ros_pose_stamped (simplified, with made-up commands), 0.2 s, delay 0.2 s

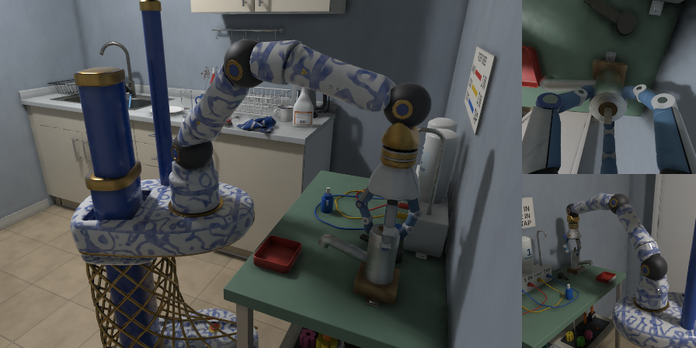R 496 -337 127, 0 0 -100, 67 -74 0, 49, tips 0 -33 146, 27 15 146, -29 17 146. Base. Camera 259 -934 501, -1 92 -39, 100 1 1
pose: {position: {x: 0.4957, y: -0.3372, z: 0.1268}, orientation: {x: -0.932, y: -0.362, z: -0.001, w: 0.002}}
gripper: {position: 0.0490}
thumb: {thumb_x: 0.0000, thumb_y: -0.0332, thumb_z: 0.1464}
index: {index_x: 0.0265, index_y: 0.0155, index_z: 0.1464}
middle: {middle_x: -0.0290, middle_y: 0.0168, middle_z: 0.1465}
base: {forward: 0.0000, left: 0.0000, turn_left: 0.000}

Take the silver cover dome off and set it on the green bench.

pose: {position: {x: 0.4952, y: -0.3369, z: 0.1315}, orientation: {x: -0.933, y: -0.359, z: -0.001, w: 0.002}}
gripper: {position: 0.0321}
thumb: {thumb_x: 0.0000, thumb_y: 0.0122, thumb_z: 0.1171}
index: {index_x: -0.0227, index_y: -0.0136, index_z: 0.0993}
middle: {middle_x: 0.0215, middle_y: -0.0131, middle_z: 0.0999}
base: {forward: 0.0001, left: -0.0002, turn_left: 0.000}
